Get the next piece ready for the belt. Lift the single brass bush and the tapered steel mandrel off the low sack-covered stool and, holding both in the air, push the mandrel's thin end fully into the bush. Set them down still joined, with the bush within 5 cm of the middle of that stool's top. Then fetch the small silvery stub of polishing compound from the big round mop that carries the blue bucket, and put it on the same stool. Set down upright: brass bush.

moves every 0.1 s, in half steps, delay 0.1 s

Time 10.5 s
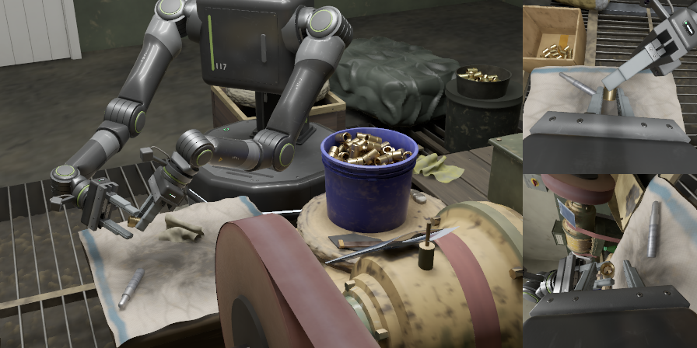C527 R423703593579522443467594490049e404676692 L425705596438576481472501596024e502689660

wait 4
R506494506500500500490
R508492508500500500460 L500496500
R506492508500500500460 L500496500
R504494504500500500460
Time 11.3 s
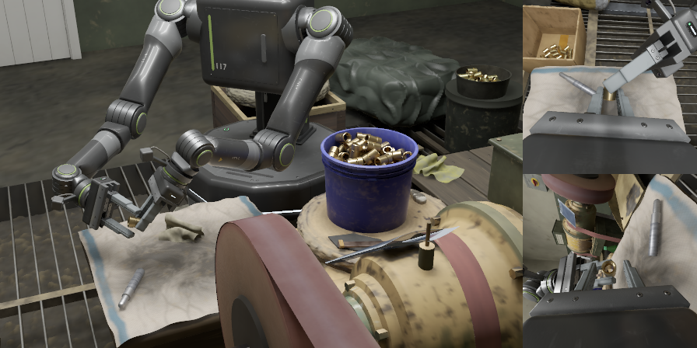C527 R424702594579522443467594490047e405678694 L425705596438576481472501596024e502688660

R502496502500500500460
R502494502500500500468
hold
L502496500500500500522
hold
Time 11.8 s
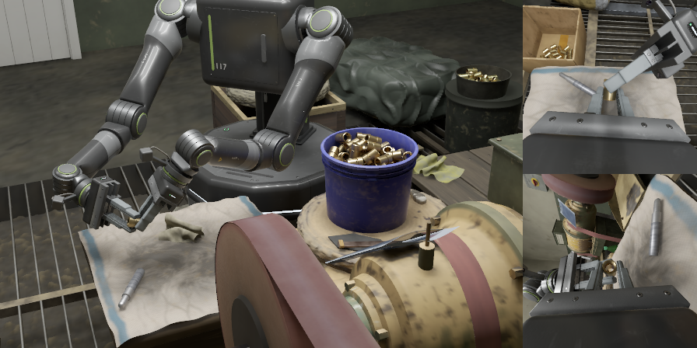C527 R424702594579522443467594491025e405678694 L425704596438576481472501596024e502688660

hold
hold
hold
hold
R500494502 L502496502
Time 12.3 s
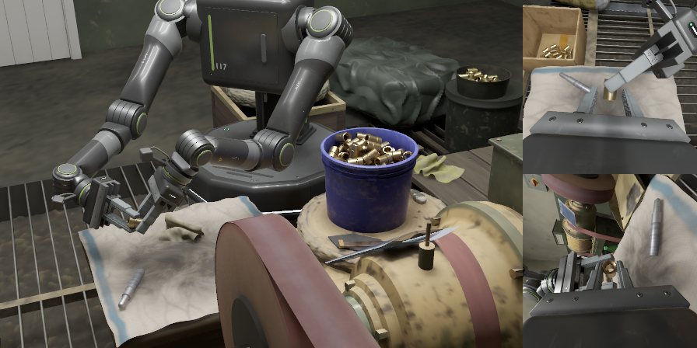C527 R424702594579522443467594491025e405678694 L425704596438576481472501596046e502688660

R488490499 L512484505
R474484497498500502500 L520474505500498500500
R464482506491496512500 L518476495500486502500
R461484518483490523500 L509486484500472502500
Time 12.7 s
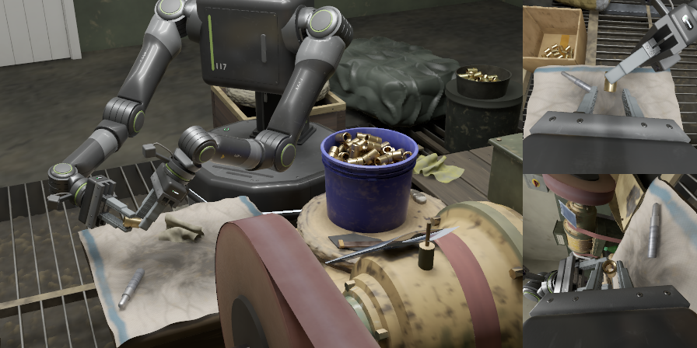C527 R420701594579523443466593489025e402674692 L427701596438576480470501595046e503689660

R466488536474486537500 L501498472500460500500
R472492551466482550500 L494508464500450500500
R475498557464480554500 L492516462500446500500
R477500557466478554500 L490520460498444500500
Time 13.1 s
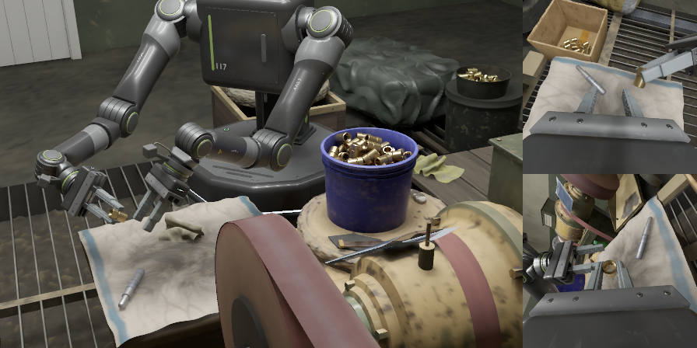C527 R412699602577536446442573465025e398681701 L427702590448576461441500580046e498689663

R475506555468478554500 L490528460498442500500
R472510553468478554500 L492532460500442502500
R472512553471478555500 L492536462498446502500
R472514553475480555500 L494536466498450500500
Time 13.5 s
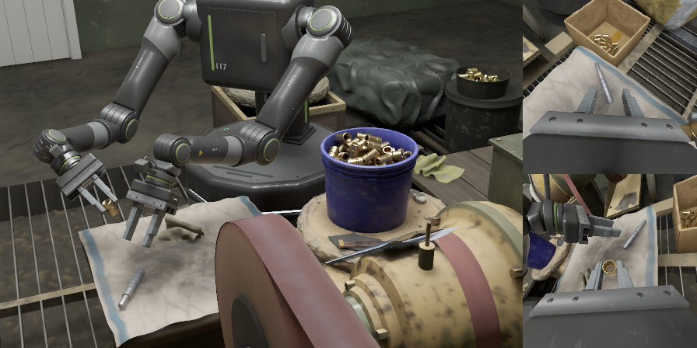C527 R406702614567553447427533440025e395689711 L425710580468576443412500548046e491683664

R480512541480484543500 L497530476500458500500
R485508527485490531500 L499520482500470500500
R493502514493494516500 L500510490498484500500
R498498508496498506500 L502502498500492500500
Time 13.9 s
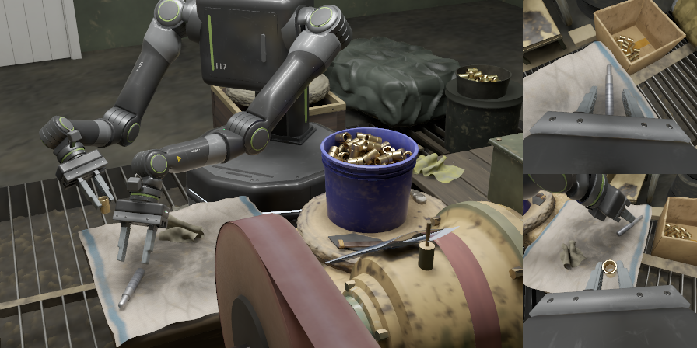C527 R401705622554564445428501430025e395693717 L424716575486575436402500522046e485675660

hold
R500496500500500500500
hold
hold
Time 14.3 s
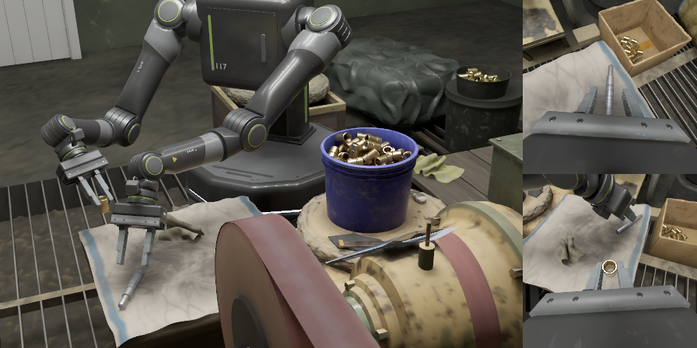C527 R401705623554564445429500430025e395693717 L424717575487575436402500520046e485674660

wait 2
R502494502
R504492502
hold
R502494500
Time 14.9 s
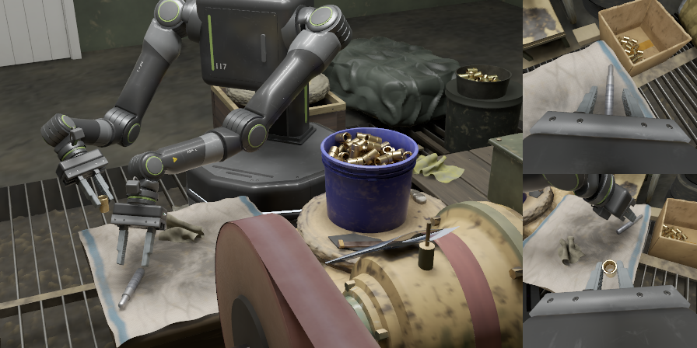C527 R401704623554564445429500430025e395693717 L424717575487575436402500520046e485674660

hold
hold
L500518500
L500538500498498500500
L502542502
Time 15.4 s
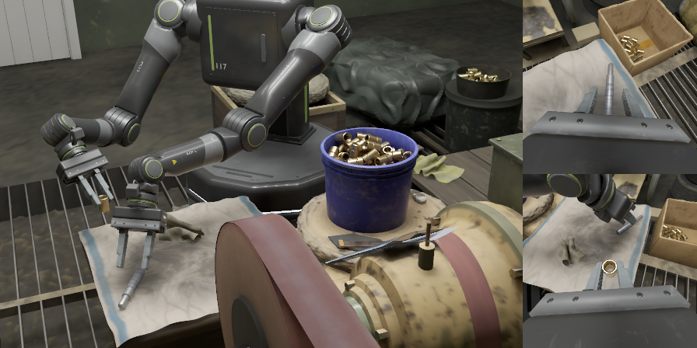C527 R401704623554564445429500430025e395693717 L423722575488575435402500519046e485673659

L500536502
L502526502500500502500
L504516504
L504506504
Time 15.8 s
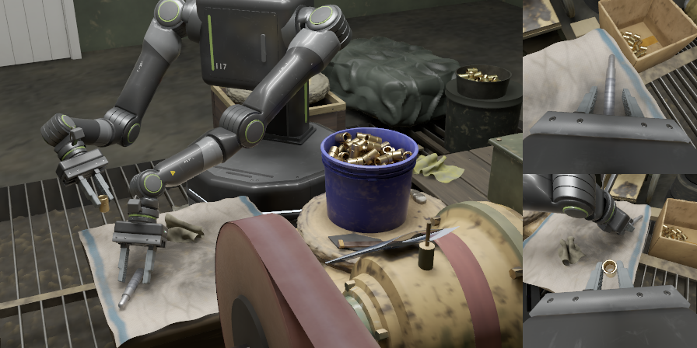C527 R401704623554564445429500430025e395693717 L423729575488575435402500519046e484670658

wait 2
L504498504500500500490
L504498504500500500490
L504498504502500500490
hold
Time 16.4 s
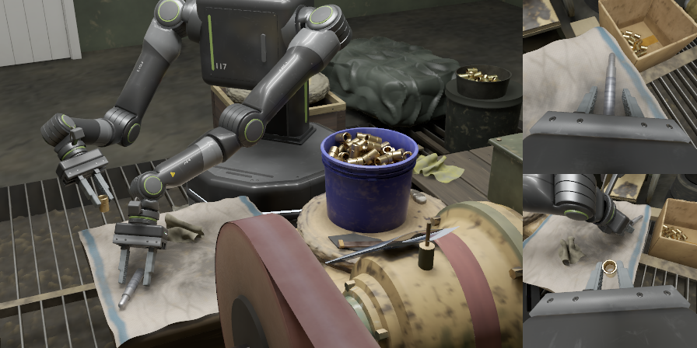C527 R401704623554564445429500430025e395693717 L423729575488575435402500519046e483670658

hold
L504498504500500500490
L504498504500500500490
L504498504500500500490
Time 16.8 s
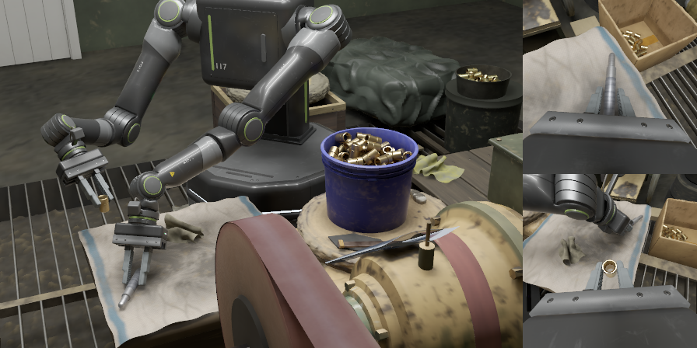C527 R401704623554564445429500430025e395693717 L423729574488575435402500518026e483669657

L504498504500500500490
L504498504500500500490
hold
L506498504502500500490
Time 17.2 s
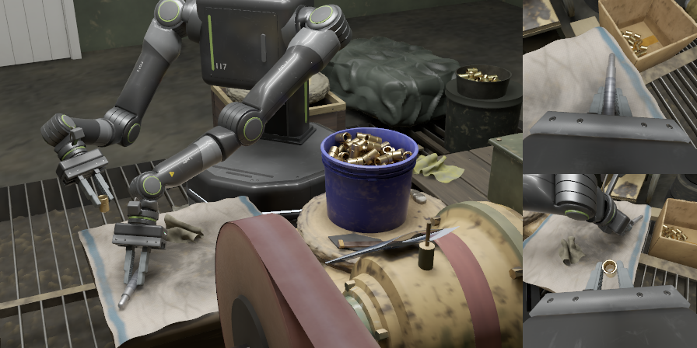C527 R401704623554564445429500430025e395693717 L423729574488575435402500518019e483669657

L504498504502500500490
L504498504500500500490
L504496506
L504486504
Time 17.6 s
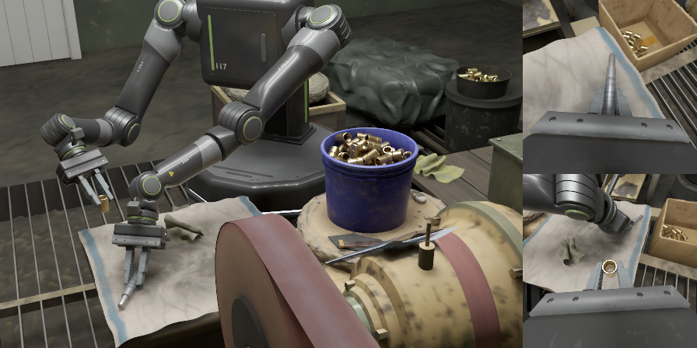C527 R401704623554564445429500430025e395693717 L423729574488575435402500518019e483669657

L504472504
L504448502
L504438504
L502452504
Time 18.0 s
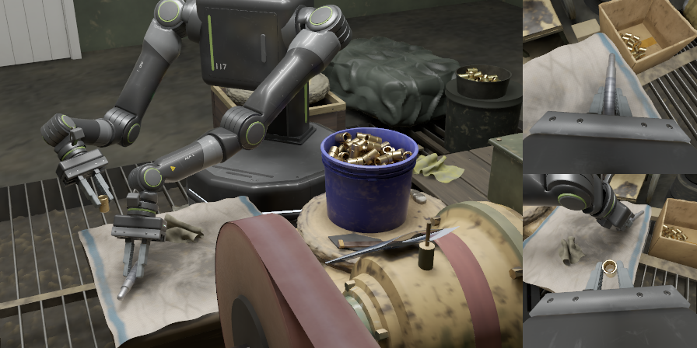C527 R401704623554564445429500430025e395693717 L423721575488575436402500518019e485673659

L502472502
L502486500
hold
hold
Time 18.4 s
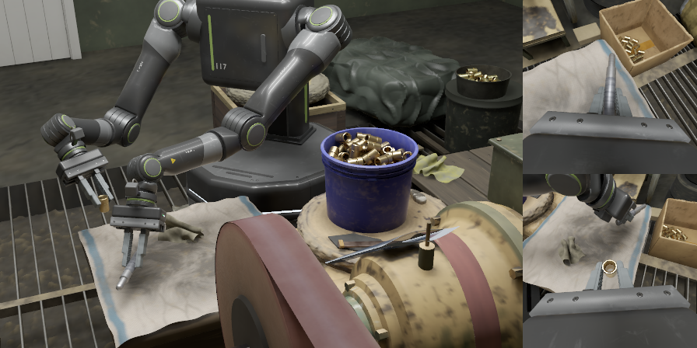C527 R401704623554564445429500430025e395693717 L423718575488575435402500518019e484673659

hold
hold
hold
L502492502
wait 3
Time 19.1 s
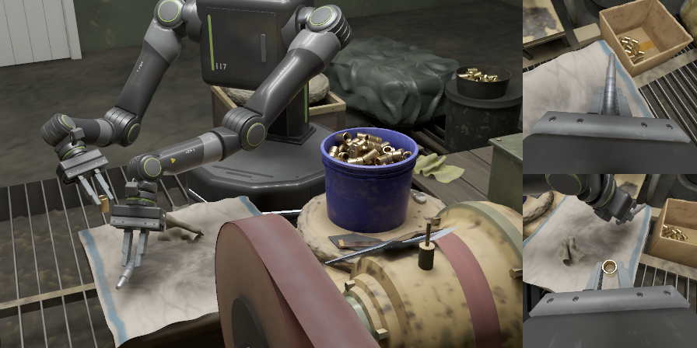C527 R401704623554564445429500430025e395693717 L423718575488575435402500518019e484673659

R523496485 L506484508508494506500
R545498470 L513470511521488511500
R556496463 L519452517535478516500
R556498461 L521438523545470520500
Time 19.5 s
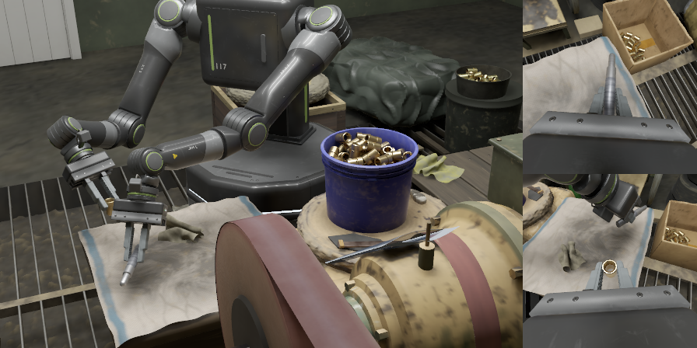C527 R409705617554564445429500430025e401693712 L425713577488584446401490508019e486671657

R556498461 L521432527551468524500
R556498461 L521432529553468526500
R556498463 L521432527553466526500
R552496464 L519432527555466523500
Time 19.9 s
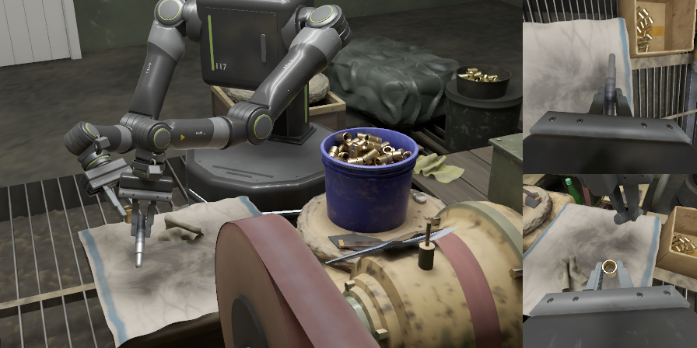C527 R421705608554564445429500430025e411692705 L429699583480596479406475476019e490663646

R545494468 L519434529555468523500
R537492472 L519436529555466525500
R529490477 L519440527555466525500
R527490479 L519442525553466526500
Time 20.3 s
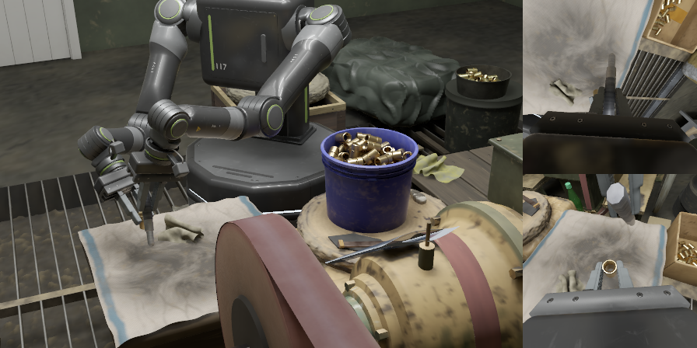C527 R430705601554564445429500430025e417690700 L433686589464592512421476443019e497655637

R523490479 L517446525553466526500
R523490481 L517450523553466526500
R519490483 L515454521551468524500
R515490485 L511464522545472520500
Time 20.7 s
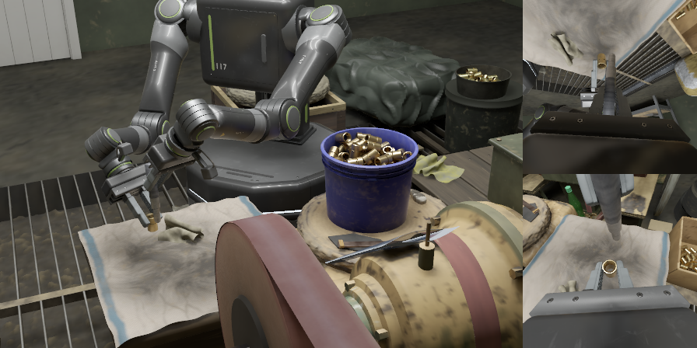C527 R434703597554564445429500430025e420687696 L437676593442575533442491419019e507658633

R512492489 L501484518529484513500
R510494494 L493504512512494505500
R506494498 L490508508504498502500
L496504506502498502500
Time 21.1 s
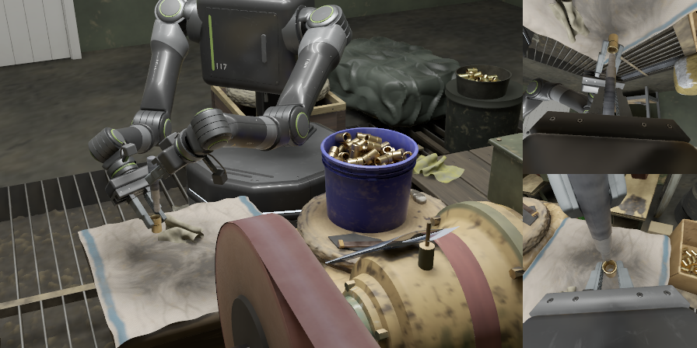C527 R436703595554564445429500430025e421685694 L436675596435566538449500414019e509661634

hold
L500496502
hold
hold
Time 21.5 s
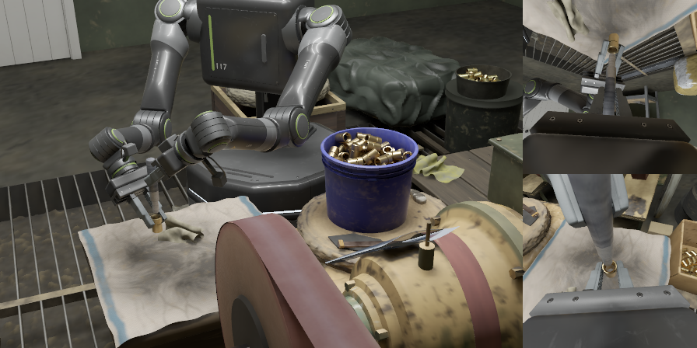C527 R436703595554564445429500430025e421685694 L435676596435566538449500414019e509662634

hold
hold
R500496502
R498496502
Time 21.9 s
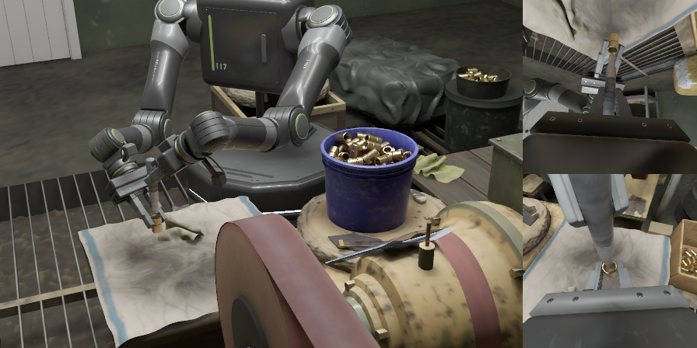C527 R436703595554564445429500430025e421685694 L435676596435566538449500414019e509662634

hold
hold
L500496504
L502496502
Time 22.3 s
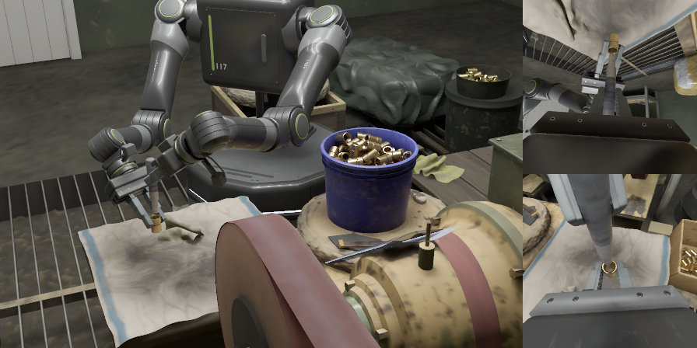C527 R436703595554564445429500430025e421685694 L435676596435566538449500414019e509662634

L500498502
R502496502 L496504504500500498500
L494512504
L498520502
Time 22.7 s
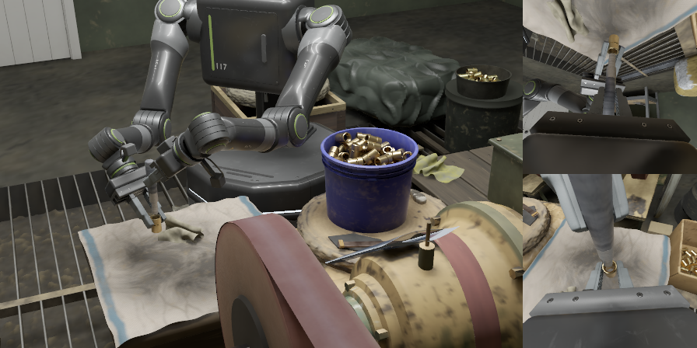C527 R436703595554564445429500430025e421685694 L434678596435566538449500414019e508662634

L500524502
L500526502
L502524504
L502518504
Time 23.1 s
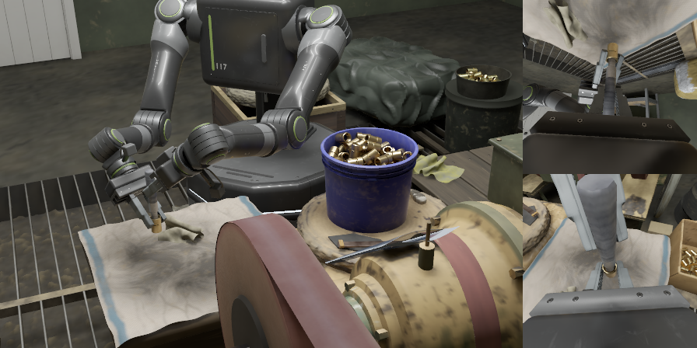C527 R436703595554564445429500430025e421685694 L434684596436566538449500414019e508664636

L502512502
L500508502
hold
hold
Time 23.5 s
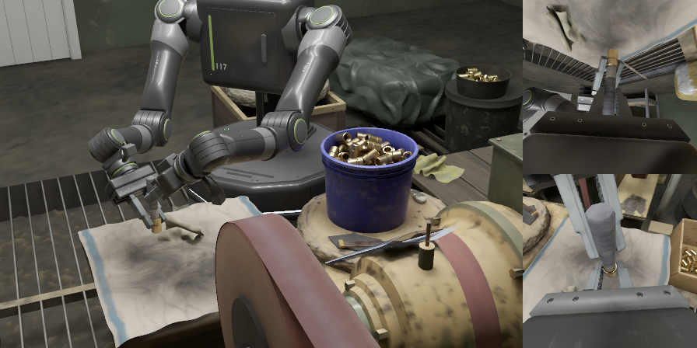C527 R436703595554564446429500430025e421685694 L434687596435566538449500414019e508665636

L502498502
hold
hold
L500498504500500500527
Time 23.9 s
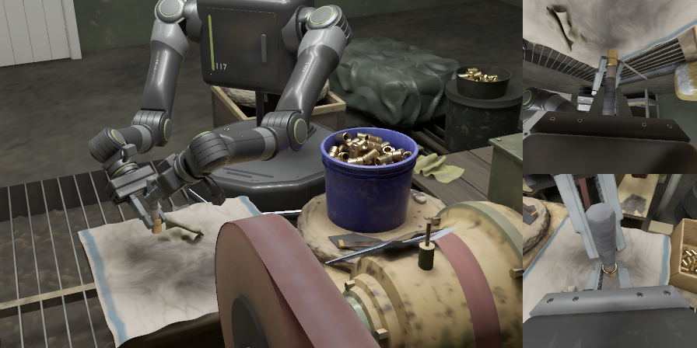C527 R436703595554564446429500430025e421685694 L434687596435566538449500414019e509665636

hold
hold
hold
hold
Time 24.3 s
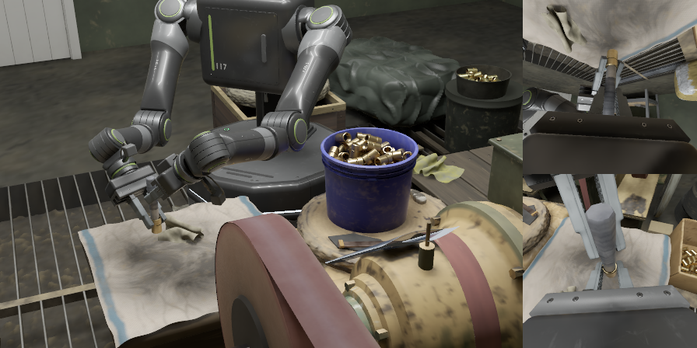C527 R436703595554564445429500430025e421685694 L434687596435566538449500414033e508665636

hold
R500496502 L502496502
hold
L510492496500500498500
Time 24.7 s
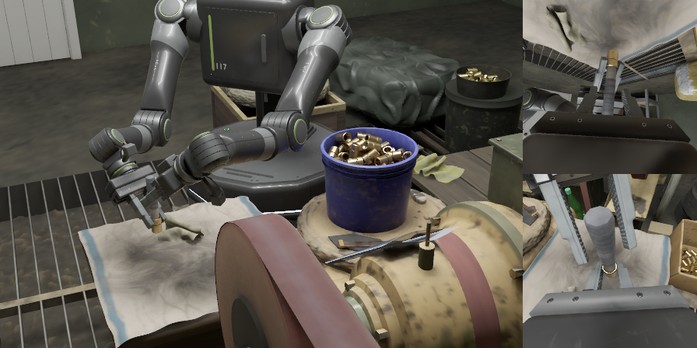C527 R436703595554564445429500430025e421685694 L434687596435566538449500414046e508665636

L521484487500500496500
R506498502500496500500 L543474472504498492500
R514506505500492500500 L572466455507494484500
R526516507500486500500 L591458444509492482500
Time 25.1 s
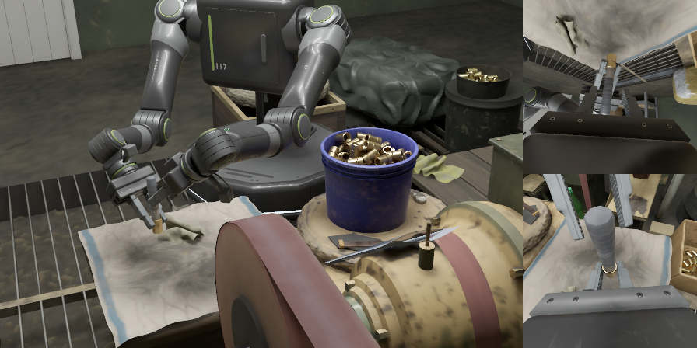C527 R438704595555564447431500428025e421685694 L444683590440570539451507413046e512659631

R541528510500480500500 L599452441509490486500
R549532512498476500500 L601450443508488492500
R551532512498474500500 L604450447506484496500
R547532512500474500500 L604450451502484502500
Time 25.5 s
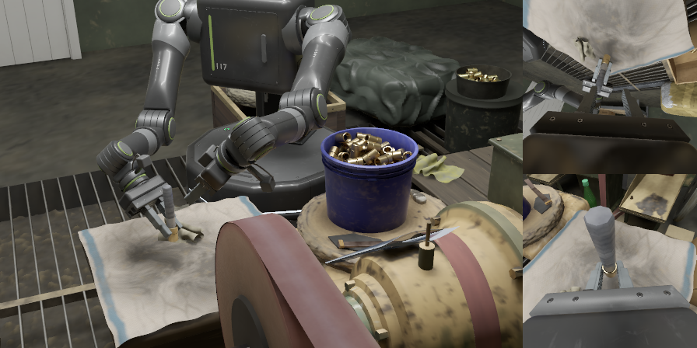C527 R447712597564564457445500417025e425684693 L466673576441571538461516409046e523646624

R545534512500476500500 L606452453498484504500
R534536508500482500500 L610458457496482506500
R518538507500490500500 L612464463494482508500
R506534506 L615468467492482508500
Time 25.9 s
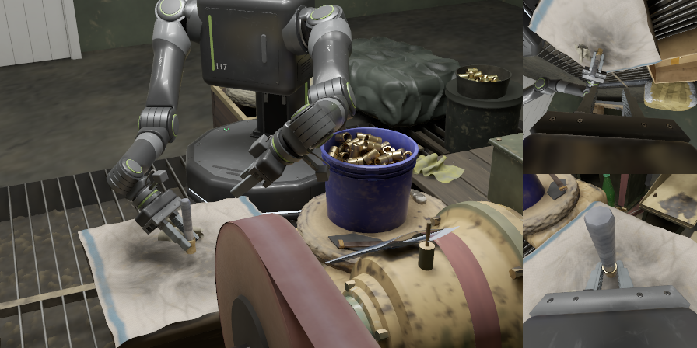C527 R455722598569564467457500410025e427681689 L491665565433569528472512405046e539641621

R500524506 L615470473490482508500
R500512504 L619476482488482507500
R500504506 L622480490486484505500
L622484496486486503500
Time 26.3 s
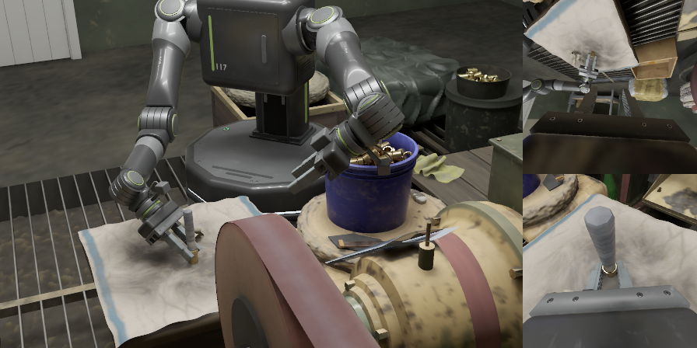C527 R455726598569564467457500410025e426680689 L518660559427567513485503401046e559642623

R500500508500500500500 L622488502484486501500
L623494510484488499500
L623498518484490495500
L621504526486492491500
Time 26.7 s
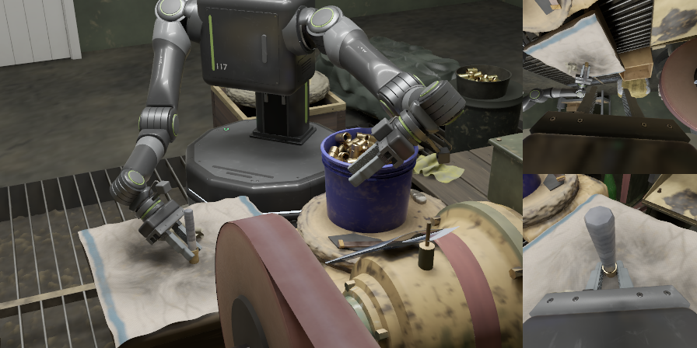C527 R455726598569564467457499410025e427681689 L546659561427569497494490401046e581643632

L620508536485494487500
R498502502 L614514547487498481500
L609518557491500476500
L601526569495506470500
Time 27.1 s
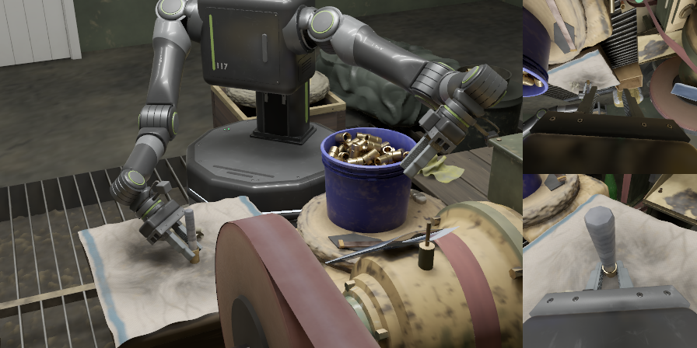C527 R455726598569564467457500410025e427680688 L572662571438578488495481402046e602642647

L596534582500510466500
L588542588506512464500
L582550592512516463500
R498502504 L572556585514516467500
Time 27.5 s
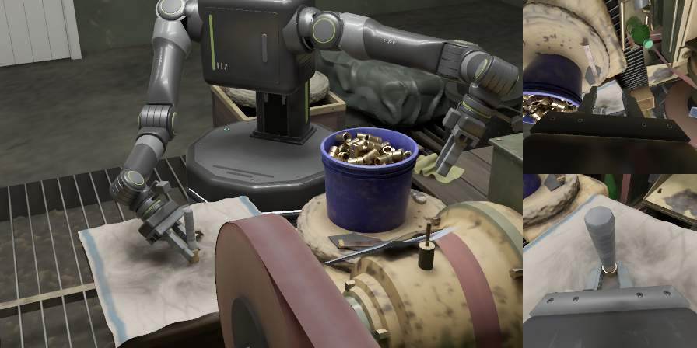C527 R455726598569564467457500410025e427680689 L592672589461592496481488403046e616632664

L559554569515512473500
L540542548511508481500
L519526525506504492500
L507514512
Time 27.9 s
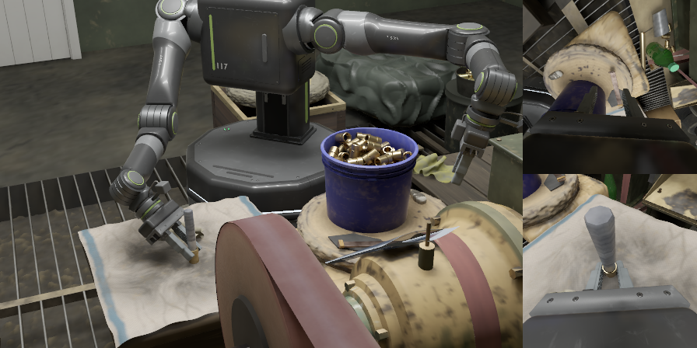C527 R455726598569564467457500410025e426680688 L601683599474596506474499404046e620627669

L502506506502500498500
L502502506
R496500504 L500498504
hold
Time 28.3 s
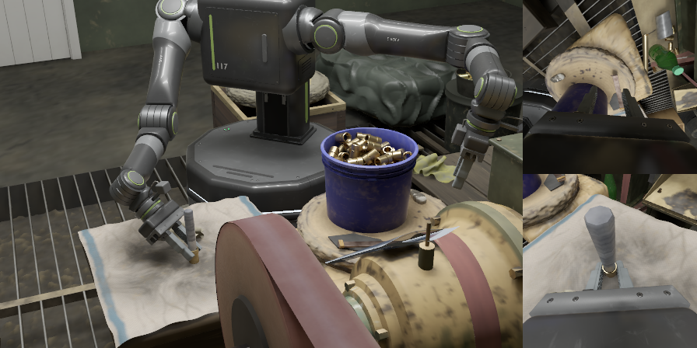C527 R455726598569564467457500410025e426679688 L601684600475596507474500404046e620629669

hold
R498500504
L499502512502504502500
R498498504 L497512528504512504500
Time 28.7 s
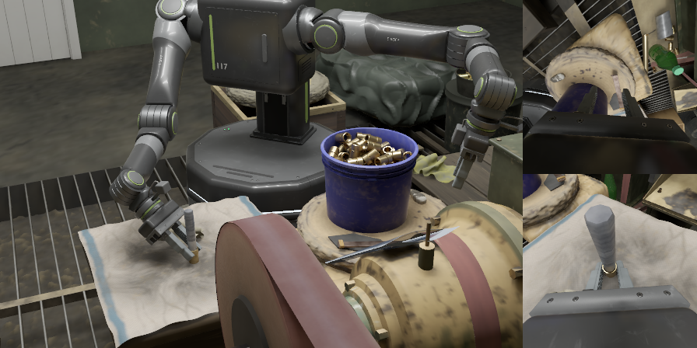C527 R455726598569564467457500410025e426679688 L601685600474596508472500404046e620629669

R498498504500500500522 L496528550510522510503
L496542576519534515500
L495552596523540521500
L495550606523542527500
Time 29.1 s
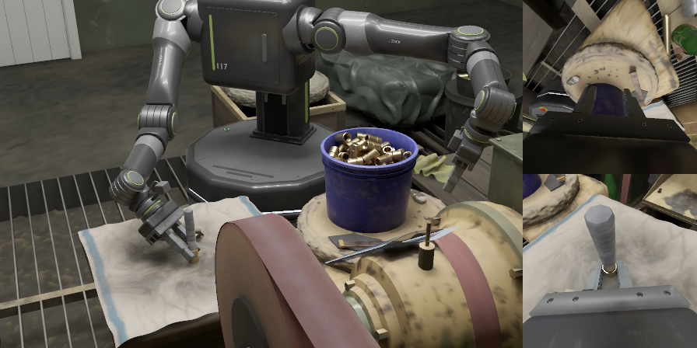C527 R455726598569564467457500410036e426680689 L600694615468591526450507414049e622631673

L495542612521542531500
L495534614520540533500
L497524604518532533500
L500516582515524527500
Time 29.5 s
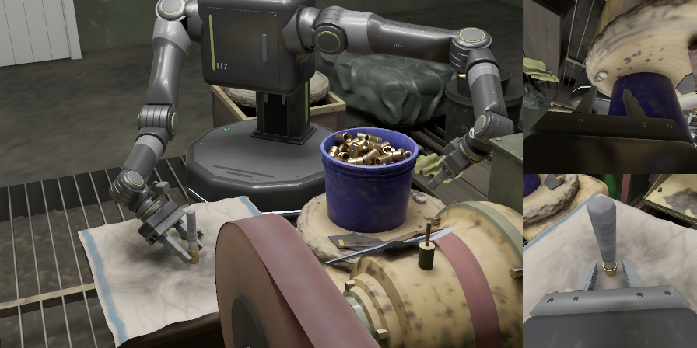C527 R455726598569564467457500410047e426680688 L599703639458576550426503433049e624634680

L501508554511516518500
L497502526504508510500
L498496510
L500494504500502500500
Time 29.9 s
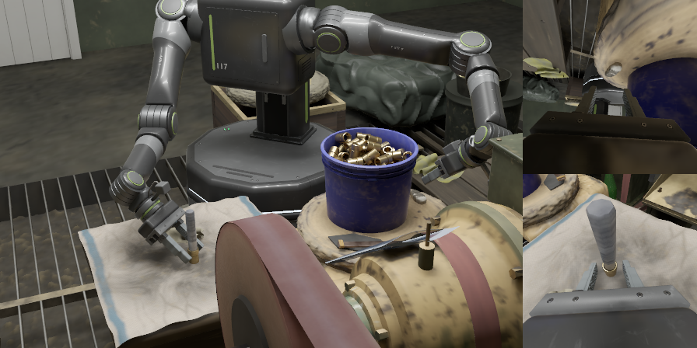C527 R455726598569564467457500410047e426680689 L599705646455569557421499439049e625637682

hold
hold
hold
hold
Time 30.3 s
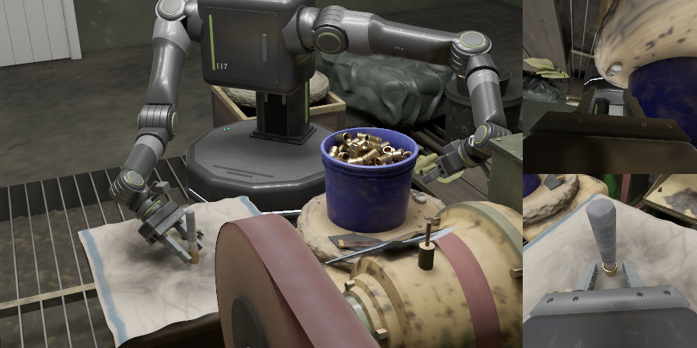C527 R455726598569564467457500410047e426680688 L599705646456570557421499439049e625637682

hold
L498496504
hold
L498496504
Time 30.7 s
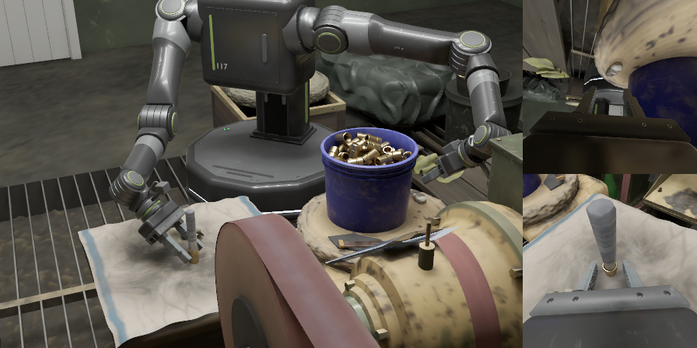C527 R455726598569564467457500410047e426680688 L599705646456569557421499439049e625637682

hold
hold
hold
R492492506 L490510506
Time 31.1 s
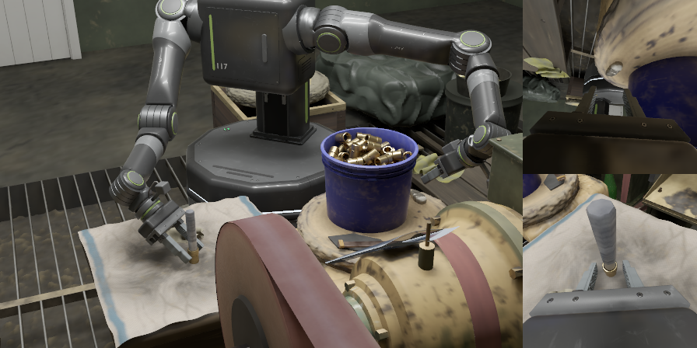C527 R455726598569564467457500410047e426680688 L599705646456570557421499439049e625637683

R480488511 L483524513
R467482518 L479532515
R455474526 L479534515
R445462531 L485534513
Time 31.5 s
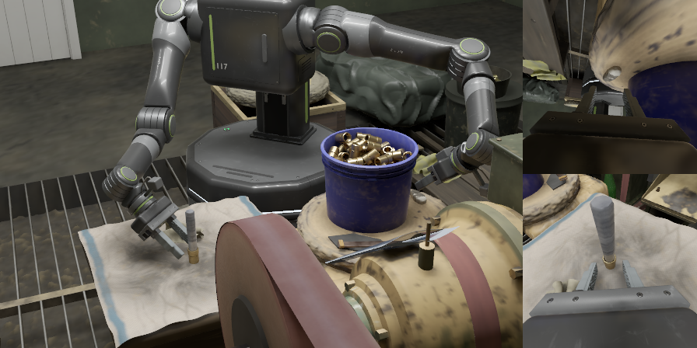C527 R448723602569564467457500410047e423684692 L595712649456569557421499439049e625644685

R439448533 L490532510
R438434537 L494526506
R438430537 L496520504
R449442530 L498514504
